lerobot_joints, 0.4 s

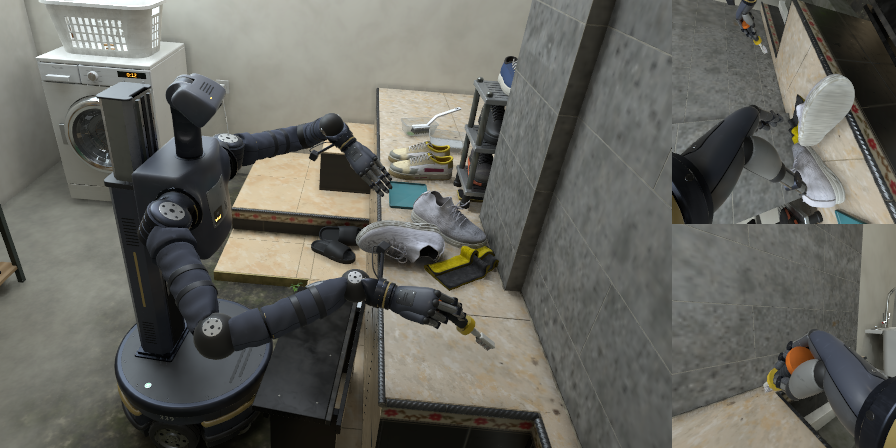R joints 64 49 -55 88 -3 -46 108, 768 -337 854, 85 19 -49, 49 -62 61, 10, tips 15 33 124, 23 53 122, 6 63 124, -10 43 56, -22 42 50. L joints 81 55 -54 121 65 -76 -18, 554 198 870, 62 29 -73, -42 91 1, 96, tips 15 12 123, 21 -106 124, 4 -107 125, -12 -107 122, -28 -105 102. Torso joints 400. Base. Camera 589 -1181 1564, -9 85 -53, 99 14 6
{"right_j1.pos": 63.6, "right_j2.pos": 49.1, "right_j3.pos": -54.5, "right_j4.pos": 88.3, "right_j5.pos": -2.7, "right_j6.pos": -46.4, "right_j7.pos": 107.8, "right_grip.pos": 10, "right_thumb_x.pos": 14.6, "right_thumb_y.pos": 33.2, "right_thumb_z.pos": 123.8, "right_index_x.pos": 22.6, "right_index_y.pos": 53.3, "right_index_z.pos": 122.5, "right_middle_x.pos": 5.6, "right_middle_y.pos": 63.1, "right_middle_z.pos": 124.4, "right_ring_x.pos": -10.1, "right_ring_y.pos": 43.0, "right_ring_z.pos": 55.7, "right_little_x.pos": -21.8, "right_little_y.pos": 41.6, "right_little_z.pos": 50.4, "left_j1.pos": 80.7, "left_j2.pos": 54.7, "left_j3.pos": -53.7, "left_j4.pos": 120.6, "left_j5.pos": 65.3, "left_j6.pos": -75.7, "left_j7.pos": -18.2, "left_grip.pos": 100, "left_thumb_x.pos": 15.4, "left_thumb_y.pos": 11.7, "left_thumb_z.pos": 123.2, "left_index_x.pos": 21.2, "left_index_y.pos": -105.8, "left_index_z.pos": 124.2, "left_middle_x.pos": 3.8, "left_middle_y.pos": -106.7, "left_middle_z.pos": 125.1, "left_ring_x.pos": -12.3, "left_ring_y.pos": -106.7, "left_ring_z.pos": 121.8, "left_little_x.pos": -28.0, "left_little_y.pos": -104.8, "left_little_z.pos": 101.9, "t1.pos": 400.3, "forward.pos": 0.0, "left.pos": 0.0, "turn_left.pos": 0.0}

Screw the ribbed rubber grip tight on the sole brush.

{"right_j1.pos": 63.6, "right_j2.pos": 48.9, "right_j3.pos": -54.6, "right_j4.pos": 88.1, "right_j5.pos": -2.7, "right_j6.pos": -46.4, "right_j7.pos": 107.7, "right_grip.pos": 0, "right_thumb_x.pos": 12.5, "right_thumb_y.pos": 62.9, "right_thumb_z.pos": 109.9, "right_index_x.pos": 22.3, "right_index_y.pos": 50.8, "right_index_z.pos": 121.8, "right_middle_x.pos": 4.7, "right_middle_y.pos": 41.5, "right_middle_z.pos": 113.4, "right_ring_x.pos": -9.8, "right_ring_y.pos": 42.5, "right_ring_z.pos": 56.1, "right_little_x.pos": -21.1, "right_little_y.pos": 40.8, "right_little_z.pos": 51.0, "left_j1.pos": 80.5, "left_j2.pos": 54.7, "left_j3.pos": -53.8, "left_j4.pos": 120.3, "left_j5.pos": 65.3, "left_j6.pos": -75.4, "left_j7.pos": -18.4, "left_grip.pos": 100, "left_thumb_x.pos": 14.7, "left_thumb_y.pos": 11.8, "left_thumb_z.pos": 123.2, "left_index_x.pos": 21.1, "left_index_y.pos": -106.4, "left_index_z.pos": 123.9, "left_middle_x.pos": 4.0, "left_middle_y.pos": -106.5, "left_middle_z.pos": 124.9, "left_ring_x.pos": -12.4, "left_ring_y.pos": -106.7, "left_ring_z.pos": 121.7, "left_little_x.pos": -27.6, "left_little_y.pos": -104.4, "left_little_z.pos": 102.3, "t1.pos": 400.4, "forward.pos": -43.2, "left.pos": 2.4, "turn_left.pos": -6.5}
